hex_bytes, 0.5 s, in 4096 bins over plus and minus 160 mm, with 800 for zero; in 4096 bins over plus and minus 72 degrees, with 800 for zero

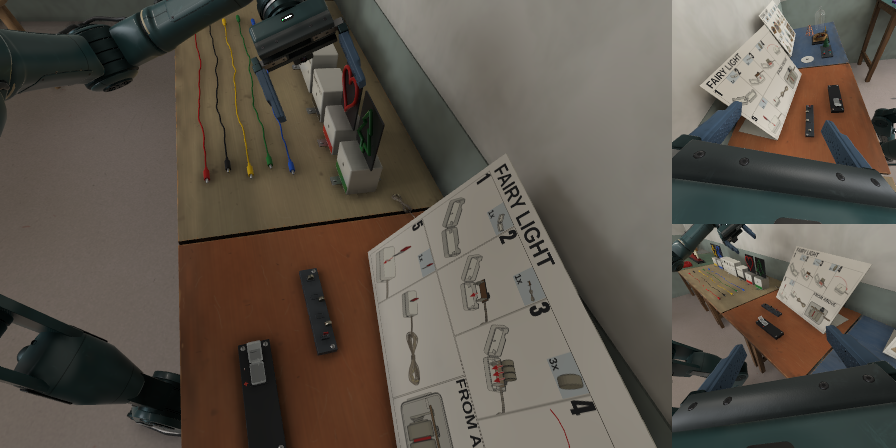R -135 320 -190, 47 35 81, 88 -21 -42, 110. L 12 300 451, 43 42 -80, -88 40 -26, 110. Base. Camera 1390, 10 79 60, 99 -12 0

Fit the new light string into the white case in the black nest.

8008008008008008000008008008008008008000009F598B75D
